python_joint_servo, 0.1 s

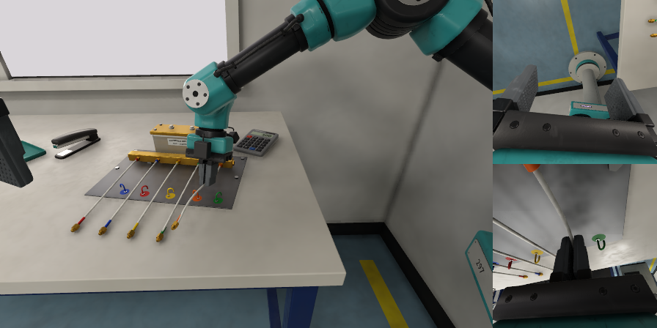R joints -11 55 73 0 54 98, 739 -94 898, -3 34 -94, -100 -7 0, 3. L joints -7 33 72 -20 78 12, 684 310 1146, 0 0 -100, 0 -100 0, 94. Camera 460 339 1243, 33 -79 -51, -92 -38 -1
right.servo_j([-0.196, 0.955, 1.271, -0.004, 0.943, 1.708])
right.gripper.move(0.003)
left.servo_j([-0.126, 0.569, 1.262, -0.354, 1.370, 0.206])
left.gripper.move(0.094)

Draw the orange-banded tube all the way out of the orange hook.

right.servo_j([-0.194, 0.951, 1.278, 0.010, 0.997, 1.554])
right.gripper.move(0.000)
